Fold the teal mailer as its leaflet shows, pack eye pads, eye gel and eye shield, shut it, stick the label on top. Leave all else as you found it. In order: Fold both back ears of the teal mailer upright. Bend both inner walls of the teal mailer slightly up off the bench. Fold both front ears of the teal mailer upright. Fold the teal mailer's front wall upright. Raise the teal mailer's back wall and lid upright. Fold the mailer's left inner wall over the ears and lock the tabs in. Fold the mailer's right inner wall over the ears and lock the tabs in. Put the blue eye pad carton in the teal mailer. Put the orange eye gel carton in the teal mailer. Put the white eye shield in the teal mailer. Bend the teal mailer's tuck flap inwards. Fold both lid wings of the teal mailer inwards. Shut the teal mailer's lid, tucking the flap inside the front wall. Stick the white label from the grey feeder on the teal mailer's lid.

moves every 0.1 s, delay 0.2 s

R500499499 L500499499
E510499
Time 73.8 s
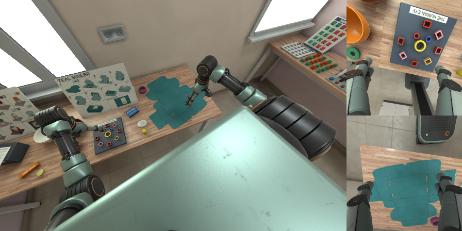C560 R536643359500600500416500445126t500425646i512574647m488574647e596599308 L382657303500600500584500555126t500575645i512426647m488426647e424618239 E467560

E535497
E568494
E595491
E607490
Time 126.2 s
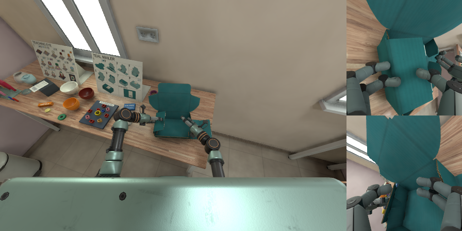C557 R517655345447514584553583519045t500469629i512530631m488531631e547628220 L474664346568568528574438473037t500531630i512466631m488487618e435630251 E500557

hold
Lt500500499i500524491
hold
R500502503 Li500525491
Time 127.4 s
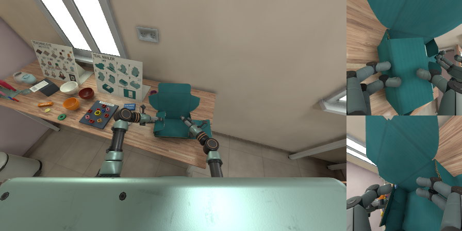C557 R517656346448514584553583519045t500468629i512530631m488530631e546628221 L474664346567568528574438473036t500532629i512467631m488488617e435630251 E500557

R501486501503494502500
R503488500507487500500 Lt500500502i500527488
R505495500512478495500 Li500528488
R506503499516472490500
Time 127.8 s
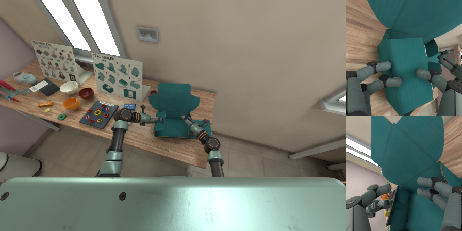C557 R517651345442510581549583525047t500467629i512532631m488532631e552629222 L474664346567568529574438473036t500531630i512468631m488488617e435630251 E500557

R508505500519469488500
R508505500519469488500 Lt500500501i500528487
R506505500518469488500
R505505500518469488500 Li500528487
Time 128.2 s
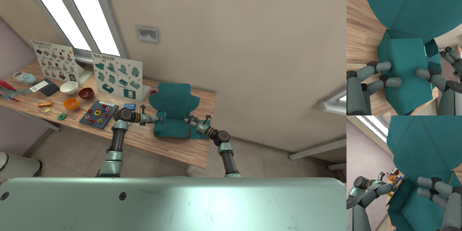C557 R519651343415504553542566562048t500467629i512532631m488532631e568630238 L474664346567568529574438473036t500531631i512468631m488489617e434629251 E500557

R504505500520471488500
R503508499523475490500
R502514499528482494500 Li500528488
R500518499531490498500
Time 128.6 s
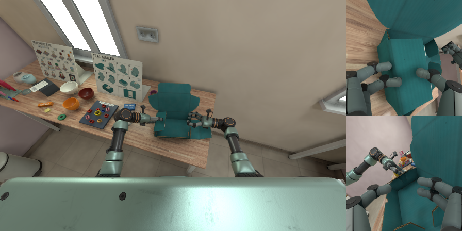C557 R521653341402509516518538591048t500467629i512532631m488532631e572627258 L474665346567568528574438473035t500531632i512469630m488489617e435629250 E500557

R499520500528495501500
R499519500522497501500
R500517501512499500500
R499515501
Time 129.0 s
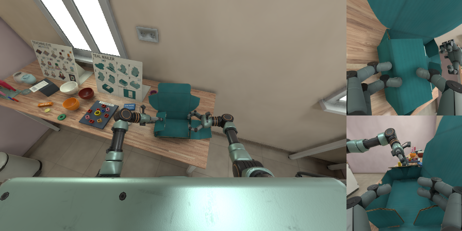C557 R521660340400507505505497600048t500467629i512532631m488532631e571625266 L474665346567568529574438474035t500531632i512469630m488489617e435630250 E500557

R499511502
R499511501
R500510500
Rt500498501
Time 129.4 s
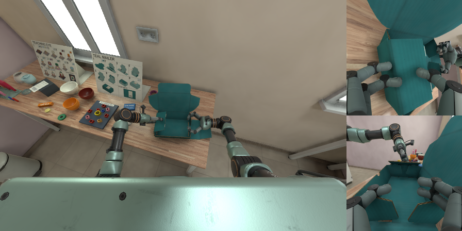C557 R521664341400507505505489599047t500468629i512532631m488532631e571624269 L474665346567568529574438473035t500531632i512470630m488489617e435630251 E500557

hold
Rt500497501 Li500528489
Rt500506501i500495500m500495500
R500511499t500507500
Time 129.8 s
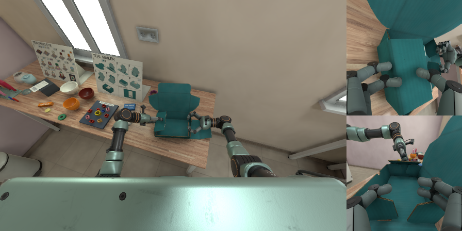C557 R521664341400508505504489599047t500468629i512532631m488532631e571624269 L474665346568568529574438473035t500531632i512470630m488489617e435630251 E500557

R500512498i500495500m500495500
R500511499499500501500t500503500i500495500m500495500
R500511499t500501500i500495500m500495500
R499511499499500501500i500495500m500495500
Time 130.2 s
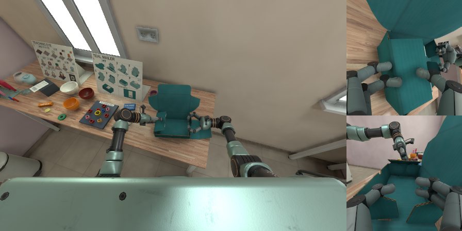C557 R521664341400508505504489599034t500476629i512527631m488527631e571624269 L474665346567568529574438473035t500531632i512470630m488489617e435630251 E500557

R499511499t500500501i500495500m500495500
R499511499499501501500t500501501i500495500m500495500
Rt500501501i500495500m500495500
R499512499499500501500t500502500i500495500m500495500
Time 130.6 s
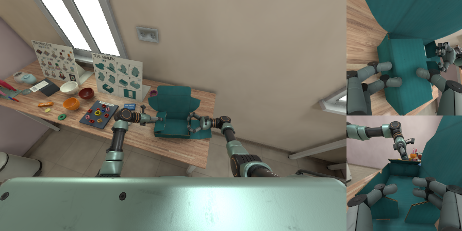C557 R521665341400508505504487599025t500479629i512521631m488522631e570623270 L474665346568568529574438473035t500531632i512470630m488489617e435630251 E500557

Rt500502500i500495500m500495500
R499511499499500500500t500502501i500495500m500495500 Li500528489
R500512498t500502501i500495500m500495500
R500511499499500501500t500502501i500495500m500495500
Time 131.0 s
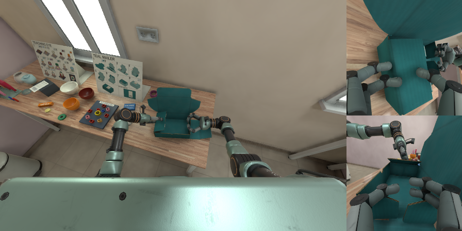C557 R521665342400507505504485599014t500484629i512516631m488515630e570623270 L474665346568568529574438473035t500531632i512470630m488489617e435630251 E500557

R500511499499500501500t500502501i500495500m500495501
Rt500503501i500495500m500495501
Rt500504500i500495500m500495500
Rt500504500i500495500m500495499
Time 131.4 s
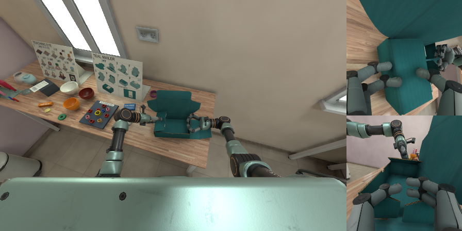C557 R521666341400508505504484599005t500488629i512510631m488510631e570623270 L474665346568568529574438473035t500531632i512470630m488489617e435630251 E500557

Rt500504500
Rt500505500
Rt500501499i500498499
Rt500504496i500496497m500494497 L500515499
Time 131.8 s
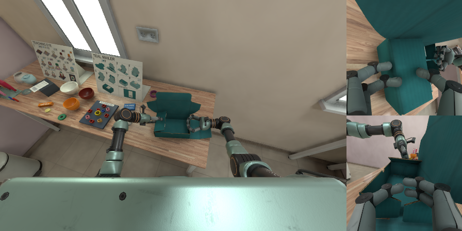C557 R521666341400508505504485599000t500492630i512505631m488507631e570623270 L474665346568568529574438473035t500531632i512470630m488489618e435630251 E500557

R499509499t500501497i500498498m500497497 L497509499498506495500
R499509498498501501500t500497500i500504500m500502499 L494503499496509490500
Rt500494502i500509501m500506500 L491503499497509490500i500527489
Rt500493502m500506501 L491505500498506492500
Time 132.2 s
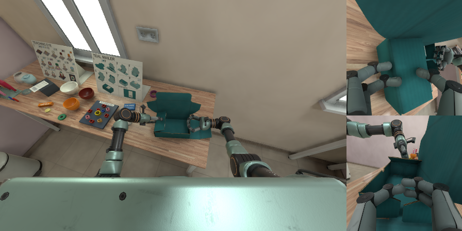C557 R520666341400508505504484599000t500494627i512503629m488506630e570623270 L474663346571566525570434473035t500531632i512471630m488487621e431629254 E500557

R500509497t500493502m500506501 L494505500499504493500i500496502m500491502
Rt500493502m500506501 L497507500499503494500i500482508m500515498
Rt500493502m500506501 L501509499499503494500t500500499i500479508m500519497
Rt500493503m500505502 L503509500499502495500i500485505m500516498
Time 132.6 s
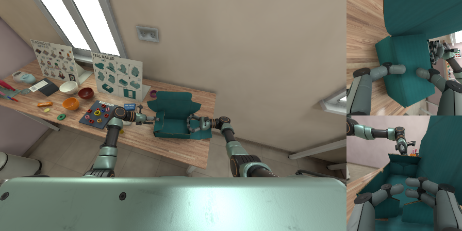C557 R521665341400508506505484599003t500490628i512511630m488510630e570624268 L471665344580558517560426471044t500532632i512489624m488451634e427627255 E500557

Rt500493503 L502507500t500499499i500492502
Li500496501m500504499
Rm500502501 L501501500500500500500t500498499
hold
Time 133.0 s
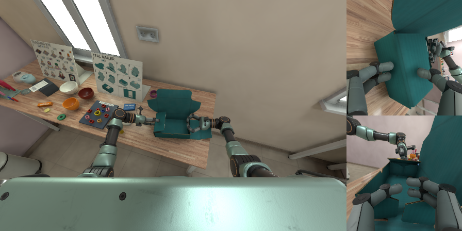C557 R520665341400508506505484599008t500488629i512512630m488514631e570624268 L472668344583554514555422470046t500533631i512471631m488469631e427627257 E500557

Rt500494502m500501500 L501501500t500498499
L503505501501500501500t500498499
Rm500500501 L505509501502500503500t500497499
Rt500494503m500500501 L507512502503499506500
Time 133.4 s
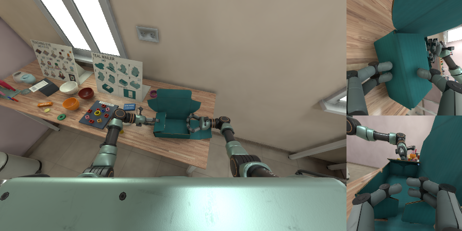C557 R520665341400508506505484599009t500487629i512512630m488514631e570624268 L472668344583553514555422470045t500533630i512470631m488470630e427627257 E500557

L506513502503497510500
Rm500499500 L506513502504495513500t500499500i500501500
L506512501505494514500t500498499i500503499m500502499
L505509500504496510500m500503499
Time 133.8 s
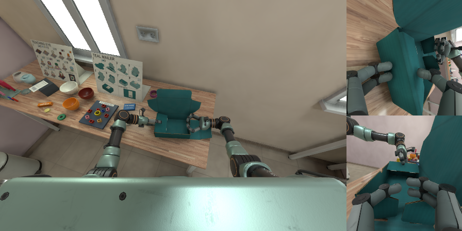C557 R520665341400508506505484599009t500486630i512512630m488513631e570623268 L474673345576562520565431468045t500532630i512470630m488470630e432628254 E500557

hold
Lt500498500
Lm500501501
Rt500496501m500500499 Li500501501
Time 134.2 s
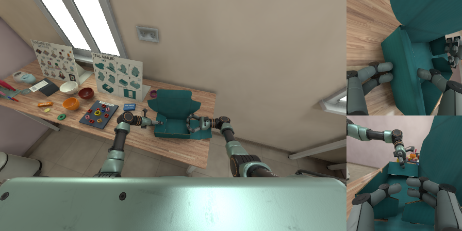C557 R520665341400508506505484599009t500486630i512512630m488512631e570623268 L475675345569568525572438468043t500532629i512472629m488472629e435629252 E500557

L503502500500499501500
L504506502501497507500
L505510503502494512500
L504511503502493515500m500501500
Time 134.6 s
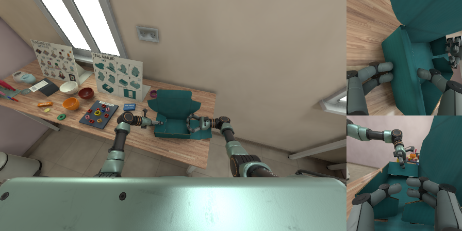C557 R520665341400508506505484599008t500486630i512512630m488511630e571623268 L475676345566570527575441469043t500532629i512472630m488472630e437629251 E500557

Rm500501501 L503511502501493515500t500498500
L501509502501493515500
Rt500496502 L499507502501494513500t500496499i500504500m500503500
L497506501t500496499m500503500
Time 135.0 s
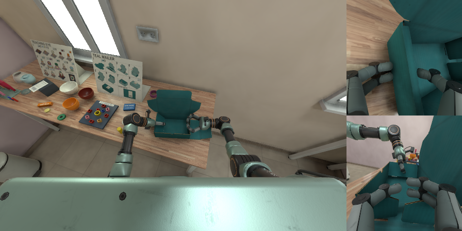C557 R520665341400507506505484599008t500487629i512512630m488511630e570623268 L475680347547581534588459476042t500531630i512472630m488472630e447630247 E500557

L496505501t500495499i500504500m500503500
L495503501499499501500t500495498i500504499m500503500
L495502501t500494498i500504499m500503500
L495501502t500494498i500504499m500502500
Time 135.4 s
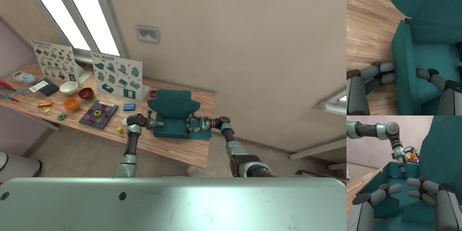C557 R520665341400507506505484599007t500487630i512512630m488512630e570623269 L473682347540584536591465478034t500528629i512476630m488478629e449629247 E500557

Lt500493498i500504499m500502500
Rt500496501m500502501 L497500501t500493498i500505499m500502500
Lt500493498i500505499m500503500
Lt500493498i500505499m500504500
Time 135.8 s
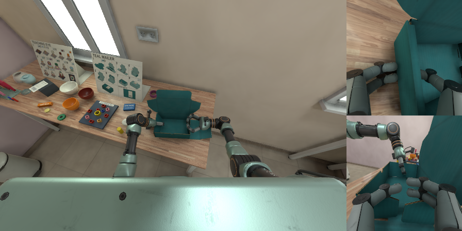C557 R520665341400507506505484599008t500487630i512512630m488512631e570624268 L473682347540585535591466479025t500524628i512481629m488482628e448629248 E500557

Lt500493498i500505500m500504500
R500500500500500500500t500495502 L500500500500500500500t500492497i500506499m500504499
Lt500491496i500507498m500505499
Lt500490496m500506499
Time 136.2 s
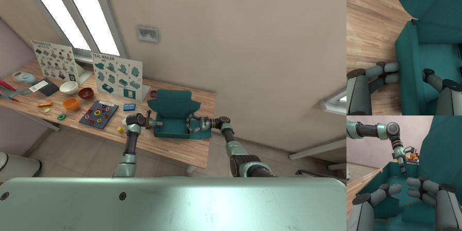C557 R520665341401508506504484599009t500486630i512512630m488513631e570624268 L472682347540585535592466479021t500522629i512483629m488484629e448629247 E500557

Rt500499501 Lt500489495i500508497m500507498
hold
Rt500501500m500499500 Lt500489495i500509497m500508497
hold
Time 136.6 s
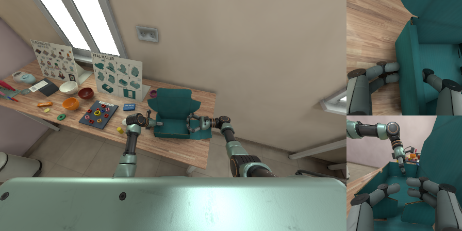C557 R520665341400508506504484599011t500484631i512512630m488513631e570624267 L472681347540585535592466479020t500521629i512483629m488484629e448629247 E500557

R500506497499500501500t500501499m500499499 Lt500488494i500510496m500509497
R501511495498501501500 L500501500
R501511494497501501500m500499499
R501511495 L500501500t500487493i500511495m500510495
